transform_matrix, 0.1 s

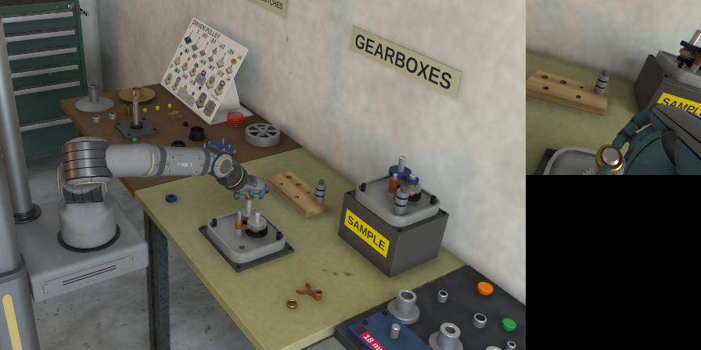R 445 -123 114, 15 39 -91, 94 -35 0, 12, tips 14 21 91, 14 56 92, 5 37 58. Base. Camera -259 -1198 947, 49 71 -51, 84 -53 6
matrix: 0.313 0.938 0.147 0.445 0.853 -0.346 0.391 -0.123 0.418 0.003 -0.909 0.114; gripper: 0.012; thumb: 0.014 0.021 0.091; index: 0.014 0.056 0.092; middle: 0.005 0.037 0.058
base: 0.000 0.000 0.000

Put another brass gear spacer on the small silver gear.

matrix: 0.313 0.938 0.146 0.445 0.853 -0.346 0.390 -0.123 0.417 0.003 -0.909 0.088; gripper: 0.010; thumb: 0.014 0.023 0.090; index: 0.015 0.053 0.091
